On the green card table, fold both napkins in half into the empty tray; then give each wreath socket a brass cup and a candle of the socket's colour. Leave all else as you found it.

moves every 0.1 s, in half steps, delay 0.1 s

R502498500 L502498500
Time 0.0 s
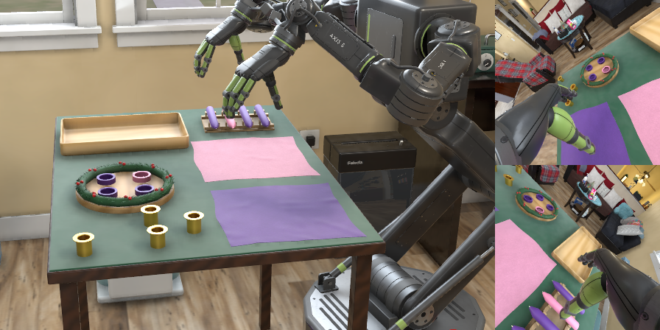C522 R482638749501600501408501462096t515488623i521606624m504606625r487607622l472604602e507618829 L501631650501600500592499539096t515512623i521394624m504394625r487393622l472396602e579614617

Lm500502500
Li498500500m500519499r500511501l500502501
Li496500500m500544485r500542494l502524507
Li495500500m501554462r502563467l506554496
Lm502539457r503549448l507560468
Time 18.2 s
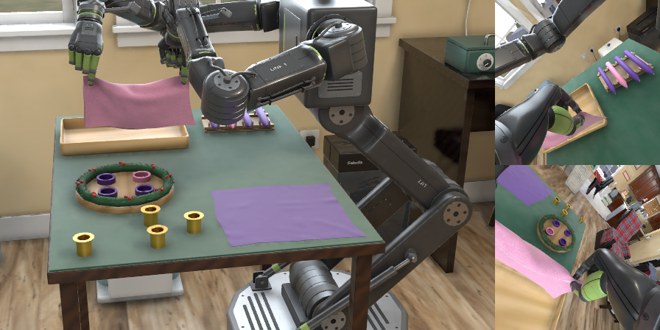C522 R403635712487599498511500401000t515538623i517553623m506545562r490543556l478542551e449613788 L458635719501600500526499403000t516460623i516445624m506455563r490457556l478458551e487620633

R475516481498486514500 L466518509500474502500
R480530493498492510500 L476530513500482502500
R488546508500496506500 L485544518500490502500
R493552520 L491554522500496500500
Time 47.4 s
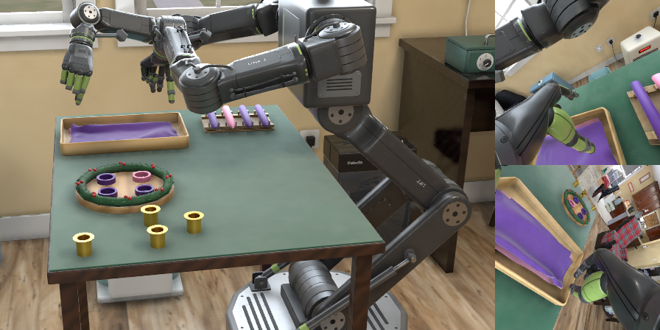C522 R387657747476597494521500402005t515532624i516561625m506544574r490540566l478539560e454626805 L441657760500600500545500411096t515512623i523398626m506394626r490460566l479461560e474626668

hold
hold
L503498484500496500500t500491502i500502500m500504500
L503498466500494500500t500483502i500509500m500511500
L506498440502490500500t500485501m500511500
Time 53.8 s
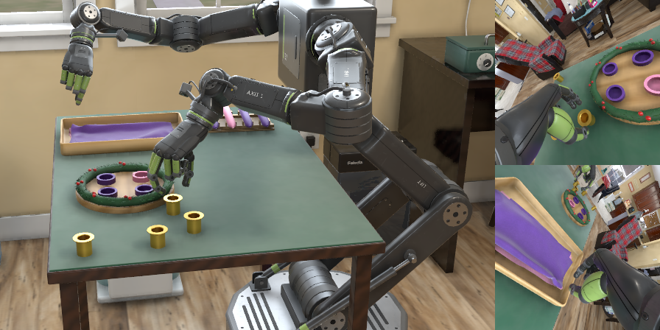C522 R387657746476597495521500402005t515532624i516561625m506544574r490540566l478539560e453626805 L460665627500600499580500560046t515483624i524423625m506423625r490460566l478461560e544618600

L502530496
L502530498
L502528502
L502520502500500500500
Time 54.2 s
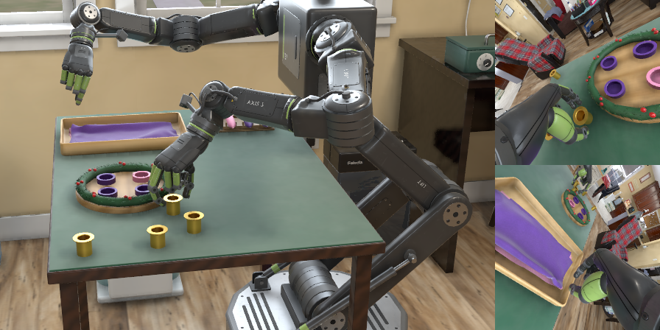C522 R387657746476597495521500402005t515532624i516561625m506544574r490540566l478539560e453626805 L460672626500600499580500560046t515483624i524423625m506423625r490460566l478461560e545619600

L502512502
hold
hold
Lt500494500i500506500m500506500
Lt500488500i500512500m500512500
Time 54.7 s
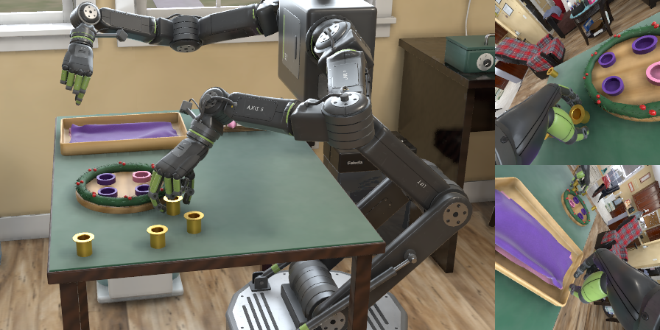C522 R387657746476597495521500402005t515532624i516561625m506544574r490540566l478539560e453626805 L460675626500600499580500560046t515483624i524423625m506423625r490460566l478461560e545620600

Lt500488500i500512500m500512500
Lt500495499i500502499m500502499r500500499l500500499
Lt501484495i499507498m500506497r500500497l501500498
Lt503470488i498514495m499513494l501500497
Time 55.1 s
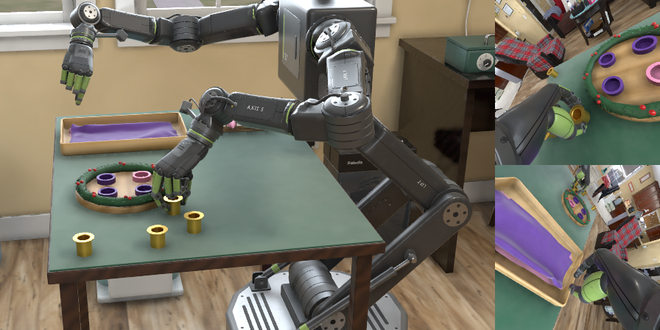C522 R387657746476597495521500402005t515532624i516561625m506544574r490540566l478539560e453626805 L460675626500600499580500560025t515473624i524433625m506433625r490460566l478461560e545620600

Lt504464484i497519494m499519492r500500497
L502488502t504469487i497517494m499517493r500500497l501500497
L500476502t503476491i498514496m500513495r500500497
L498460504t503477491r500500497l500500498e494486498
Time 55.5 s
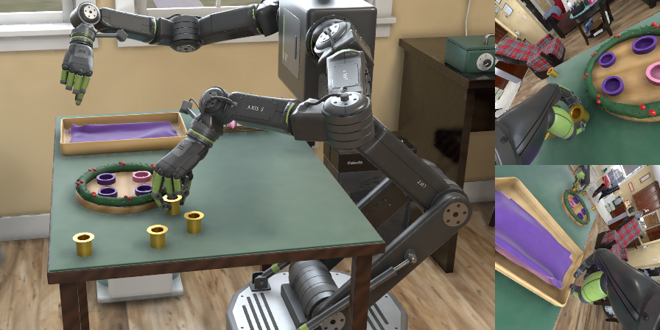C522 R387657746476597495521500402005t515532624i516561625m506544574r490540566l478539560e453626805 L460674626500600499580500560020t515469623i523434625m505435624r490460562l479461556e545620600

L492448508t502478492i499513496m500511496r500500497l500500498
L477446517t502476491i498514496m500512495l500500498
L461452531498500500500t503475490m500513495r500499498l500499498
L442464542494500500500t503474489i497515495
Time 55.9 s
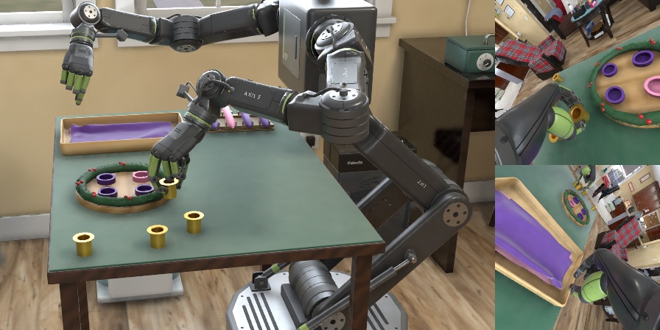C522 R387657746476597495521500402005t515532624i516561625m506544574r490540566l478539560e453626805 L458665627500600500580500560020t515469623i524434625m506435624r490460559l479461554e542618600

L432478554492500502500t503475490i497514495r500499498l500499499
L426490559490500502500t503477491m500512495r499499499l500499499
L422496559488500502500
L422496559488500502500t503478492i498513496m500512496r500498499l500499499
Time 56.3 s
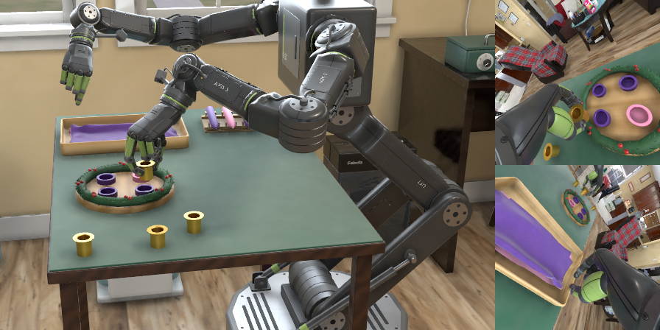C522 R387657746476597495521500402005t515532624i516561625m506544574r490540566l478539560e453626805 L443660638500600494580504559020t515469623i524434625m506435624r490459557l478459552e521624606

L426498559488500502500e410508557
L432502554490500502500e424500553
L440508546492500504500
L459514533494500504500t502479492m499511495
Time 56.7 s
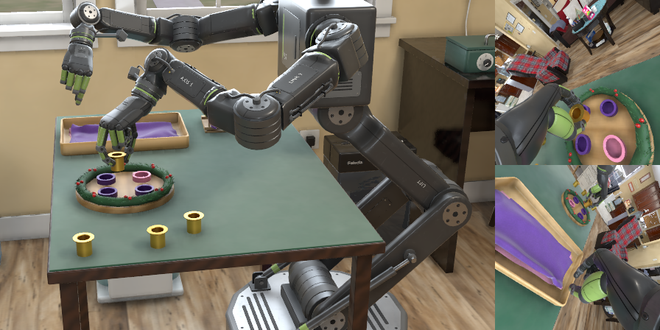C522 R387657746476597495521500402005t515532624i516561625m506544574r490540566l478539560e454626805 L426660650499599486580509559020t515470623i524434625m506435625r490457556l478458551e502627619

L473518521t502479493i498512496
L486516511t502480493m500510496
L496510506500500500500t502478492i498513496
L500504502t502477492m500511496
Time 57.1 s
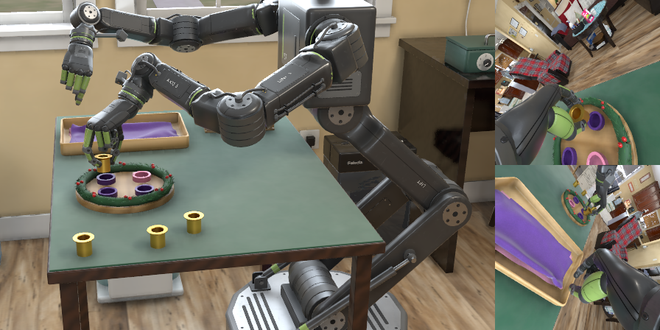C522 R387657746476597494521500402005t515532624i516561625m506544574r490540566l478539560e454626805 L419664655498599483580511559020t515470623i524435625m505435624r490457556l478458551e495629625

hold
Lt502476492
hold
Lt502477492
Lt502478492
hold
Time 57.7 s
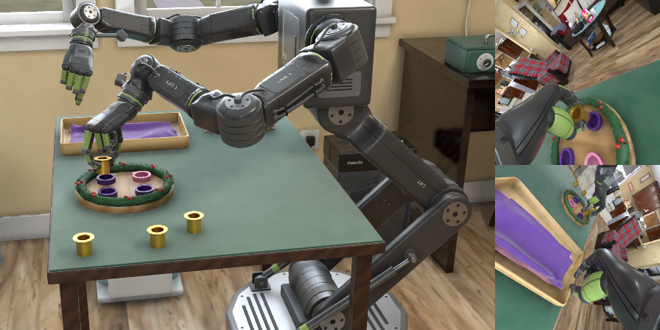C522 R387657746476597494521500402005t515532624i516561625m506544574r490540566l478539560e454626805 L419665655498599483580511559020t515470624i524434625m505435625r490457556l478458551e495629625

Lt502479493m500510496
Li498512496
hold
L502496498t501480493
L504498498
Lt502479493
L502498500t502478492i498513496m501511496
hold
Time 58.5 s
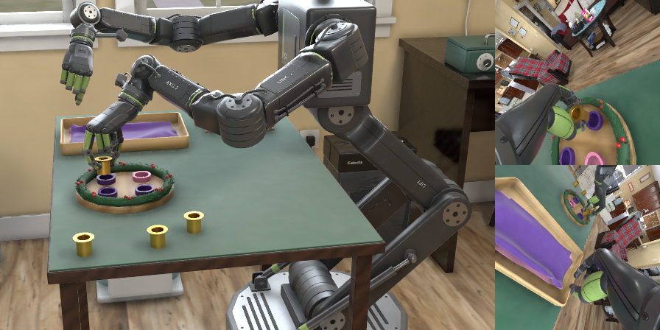C522 R387657746476597494521500402005t515532624i516561625m506544574r490540566l478539560e454626805 L419665655498599483580511559020t515470624i523435625m505435625r490457556l478458551e495629625

hold
L502498504
L504502512496500502500
L505506518
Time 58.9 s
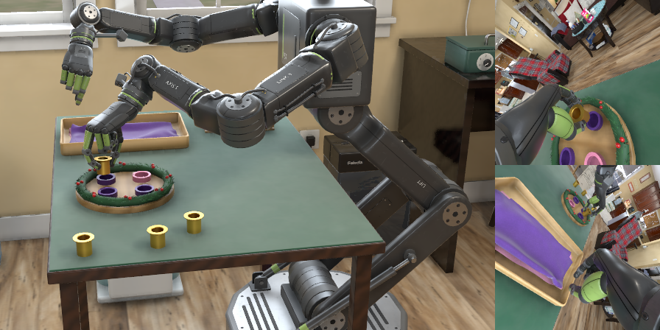C522 R387657746476597494521500402005t515532624i516561625m506544574r490540566l478539560e454626805 L419665655498598483580512559020t515470624i523435625m506435625r490457556l478458551e495629625

L505506516496500500500
L504508510t502479493
L502510504
L502508500
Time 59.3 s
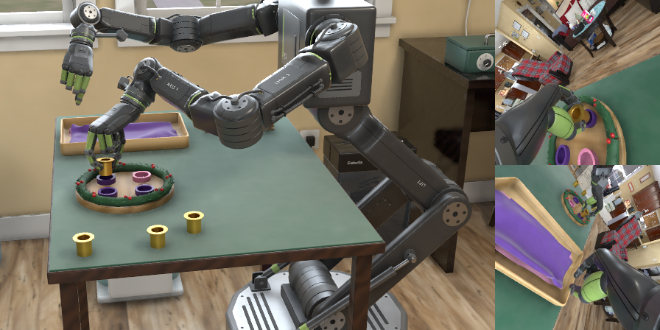C522 R387657746476597494521500402005t515532624i516561625m506544574r490540566l478539560e454626805 L420667658498598480580513558020t515470624i523435625m506435625r490457556l478458551e494630627

L502504500
L502502500
hold
L502500500
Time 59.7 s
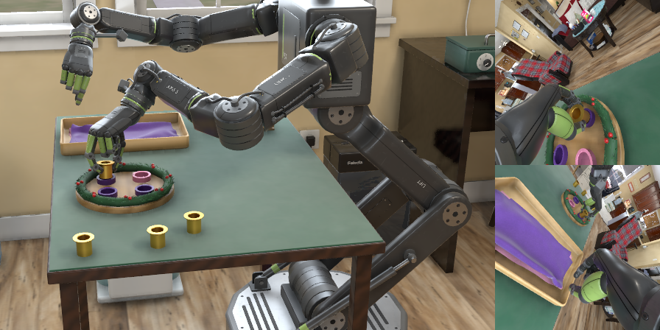C522 R387657746476597494521500402005t515532624i516561625m506544574r490540566l478539560e454626805 L420669658498598480580513558020t515470624i523435625m506435625r490457556l478458551e494631628

L502502500t502480493i499512496m499510495
L502502502
L502502504
L502502506t503477492i497513496m500511496
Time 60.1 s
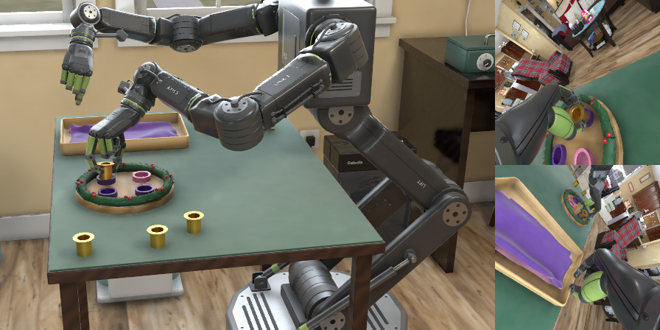C522 R387657746476597494521500402005t515532624i516561625m506544574r490540566l478539560e454626805 L419670658498598480580513558020t515470624i524435625m506435624r490457556l478458551e494632628

L502500506t503475491i497514496m500512496
L502502504504500500500i497514495m500512495
L502504500510502502500i498515495
L502504498514502502500t504477491
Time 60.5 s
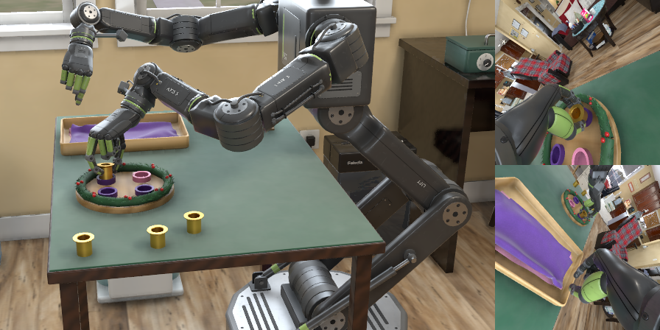C522 R387657746476597495521500402005t515532624i516561625m506544574r490540566l478539560e454626805 L419670659498598481580513559020t514469623i523434625m505434625r490457556l478458551e494632628

L502502498514500500500
L502502496514500500500
L502502496514500502500t503478492i498513495
L504504496512500502500
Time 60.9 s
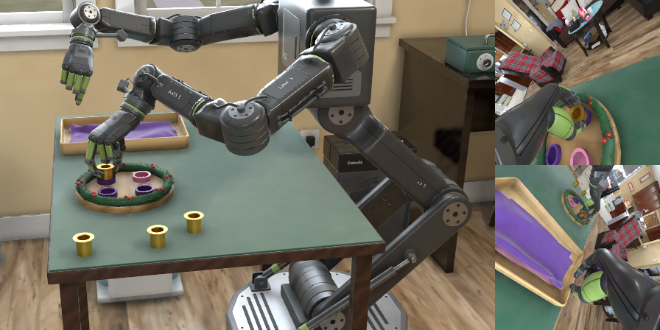C522 R387657746476597494521500402005t515532624i516561625m506544574r490540566l478539560e454626805 L420671658497600492580507560020t514469623i524435625m505435624r490457556l478458551e497633625

L502506498
L502506498t504476491i498514495
L502506500t504474490i497515495m500513495
L502508500
hold
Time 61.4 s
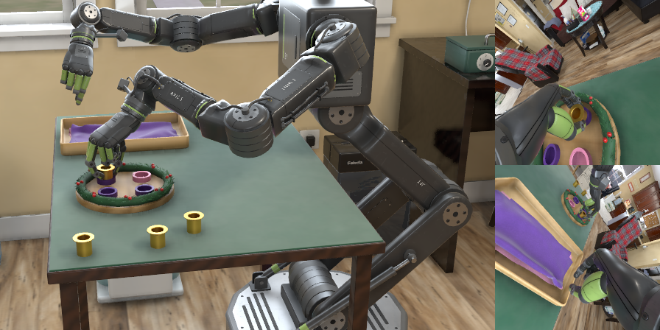C522 R387657746476597494521500402005t515532624i516561625m506544574r490540566l478539560e454626805 L420672658496600497580505560020t514469623i524435624m505435624r490457556l478458551e499634624

hold
L500498500t502487496i499508498m500507498
Lt500501500i500501500m500501500
Lt500502500i500498500m500498500
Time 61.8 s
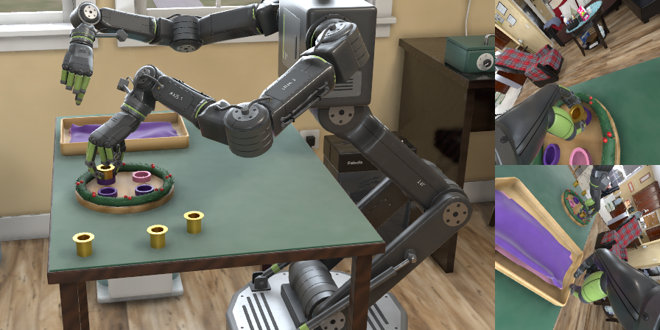C522 R387657746476597495521500402005t515532624i516561625m506544574r490540566l478539560e454626805 L419672658496600497580505560021t514470623i523434625m505434625r490457556l478458551e499634624

Lt500504500i500496500m500496500
L504500500t501512500i500489500m500489500r500501502l500501501
Lt501514501i500488500m501488500r500503503l501503503
Lt501510501i500494501m501488501r500502506l501502505
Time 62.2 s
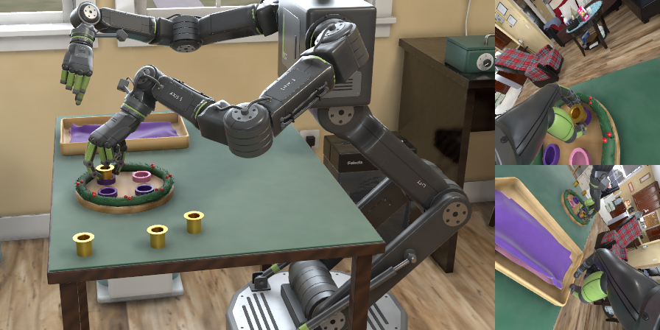C522 R387657746476597494521500402005t515532624i516561625m506544574r490540566l478539560e454626805 L420672658496600496580505560037t514478623i524426625m505427625r490458557l478459552e499634624

Lt500503500m501497500r500501504l500501503
L502496500m500502500r500500503l500500502
L502494500t500499500i500501500m500503500r500500502l500500502
L502482498r500500502
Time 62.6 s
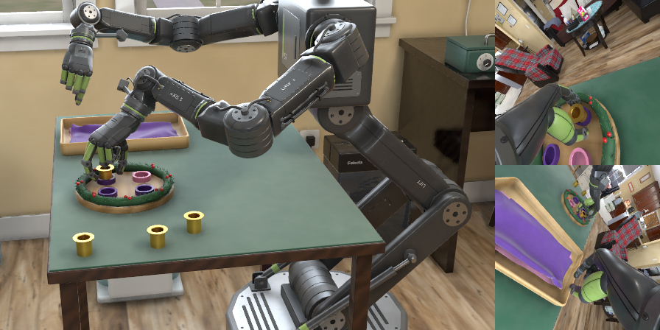C522 R387657746476597494521500402005t515532624i516561625m506544574r490540566l478539560e454626805 L420672658496600496580505560047t515484624i524423626m506422625r490460562l478461556e499634624

L502464496r500500502l501500502
L503452484500502500500r500500502
L503452466r500500502l500500502
L504460442500504498500
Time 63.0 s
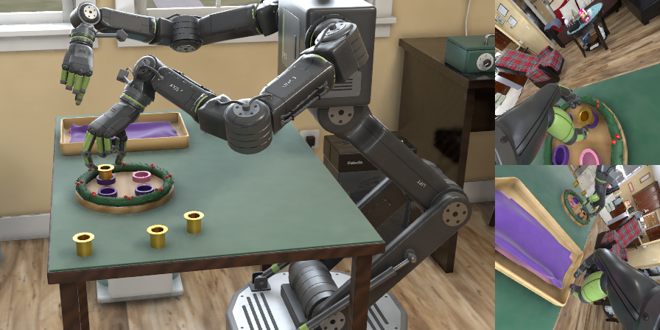C522 R387657746476597494521500402005t515532624i516561625m506544574r490540566l478539560e454626805 L420664655496600496580505559046t515484624i524423626m506422625r490460565l479461558e499631623

L505474418500506498500l500500501
L506488398502506498500e550478456
L506496390502506498500
L506496386500508500500
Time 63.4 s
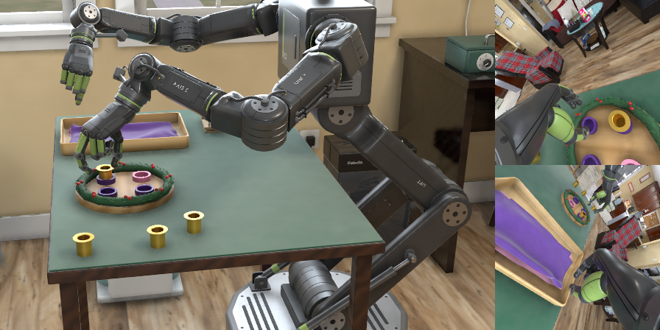C522 R387657746476597494521500402005t515532624i516561625m506544574r490540566l478539560e454626805 L420660637498600497583503556046t515484624i524423626m506422625r490460566l479461559e506627615

L508498386500508500500
L506498388502506498500
L506498388502506498500
L506498388500508498500
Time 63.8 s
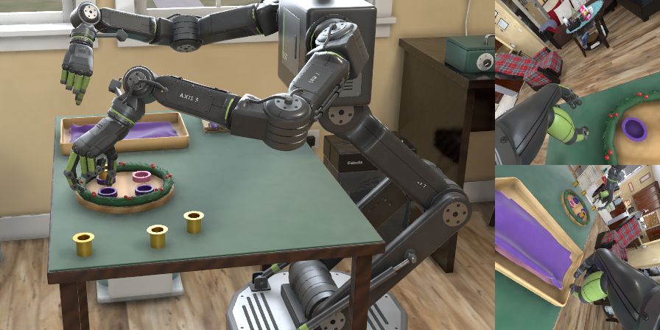C522 R387657746476597495521500402005t515532624i516561625m506544574r490540566l478539560e454626805 L421660612499600499586501551046t515484624i524423626m506422625r490460566l479461559e516624608

L506498388500508500500
L506500396500506500500e504484494
L507508410500506500500e496490498
L504514432
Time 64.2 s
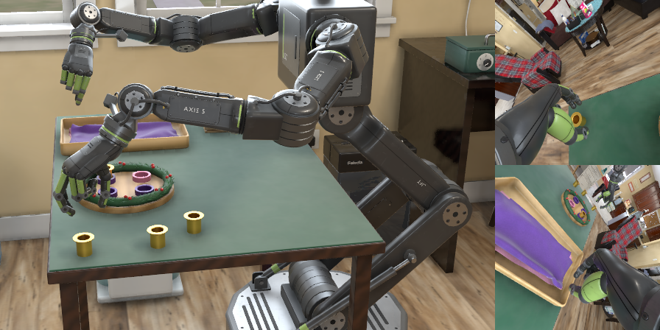C522 R387657746476597495521500402005t515532624i516561625m506544574r490540566l478539560e454626805 L422661588500600500589500546046t515484624i524423626m506422625r490460566l479461559e520621606

L503522458498502500500
L503520480
L502516494
L502508502500500500500
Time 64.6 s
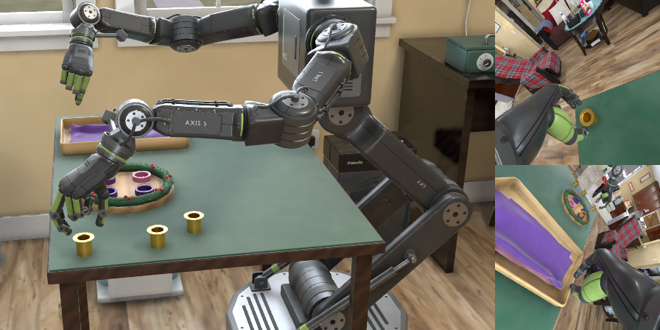C522 R387657746476597495521500402005t515532624i516561625m506544574r490540566l478539560e454626805 L423665579500600500589500545046t515484624i524423626m506422625r490460566l479461559e519622607

L500502504
hold
hold
hold
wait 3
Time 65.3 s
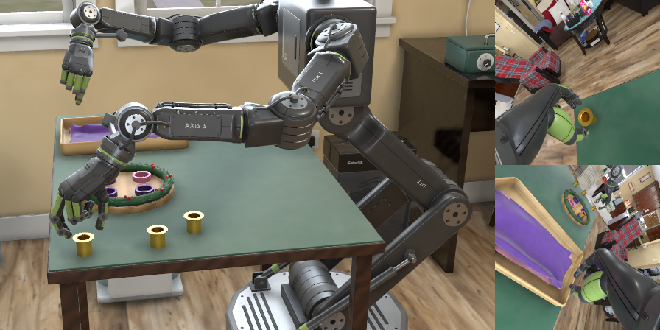C522 R387657746476597495521500402005t515532624i516561625m506544574r490540566l478539560e454626805 L423666579500600500589500545046t515484624i524423626m506422625r490460566l479461559e518622607

L502494504
hold
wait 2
L502502502
L502510504
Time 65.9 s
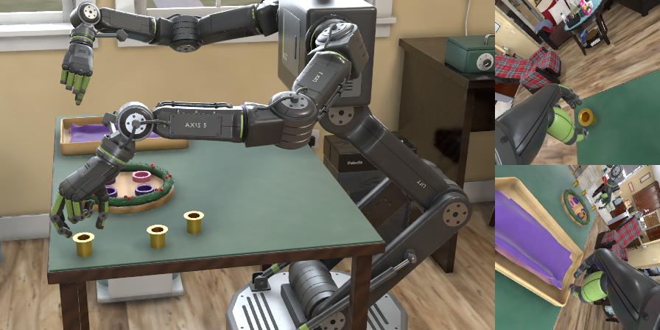C522 R387657746476597495521500402005t515532624i516561625m506544574r490540566l478539560e454626805 L423666580500600500589500545046t515484624i524423626m506422625r490460566l479461559e519622607

L502518504
L502522504
L502526504
L502524504
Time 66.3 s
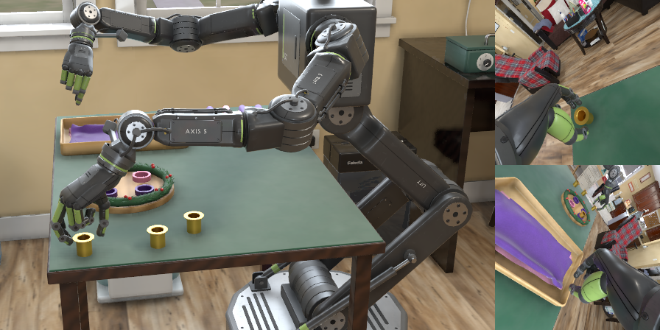C522 R387657746476597495521500402005t515532624i516561625m506544574r490540566l478539560e454626805 L423671580500600500589500545046t515484624i524423626m506422625r490460566l479461559e519624607

L502516502
L502510502
hold
hold
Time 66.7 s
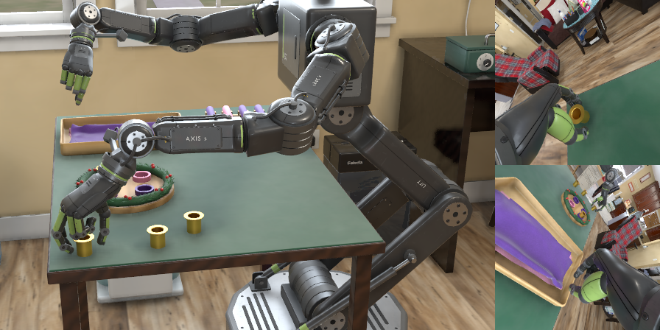C522 R387657746476597495521500402005t515532624i516561625m506544574r490540566l478539560e454626805 L423675580500600500589500545046t515484624i524423626m506422625r490460566l479461559e519626608

Lt500495500i500507500m500506500
Lt500488500i500513500m500512500
Lm500512500
Lt500492500m500505500
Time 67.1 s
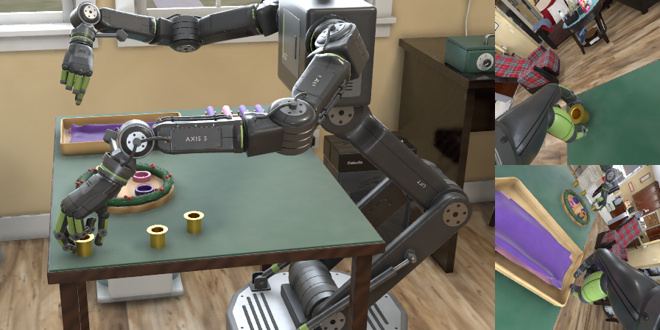C522 R387657746476597495521500402005t515532624i516561625m506544574r490540566l478539560e454626805 L423675580500600500589500545029t515476624i524432626m506431625r490460566l479461559e519626608

Lt500501500i500501499m500503500
Lt501488496i499509497m500506497r500500499l500500499
Lt503473490i498516495m500513494r500500497l501500497
Lt505462483i497520492m499517491
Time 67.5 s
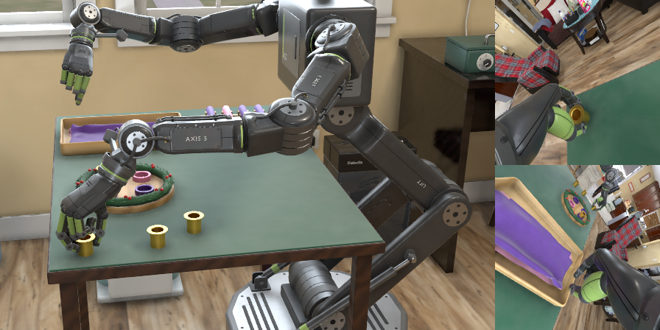C522 R387657746476597495521500402005t515532624i516561625m506544574r490540566l478539560e454626805 L423675580500600500589500545022t515473624i524436625m506435625r490460565l479461559e519626608

Li497520492m499517492r500500497l501499497
L502486502i497521492m499517492r500500497
L502474502t504467486i497519493m500515494l500500498
L500456508t503475491i497515495m500511496r499500497l500500498
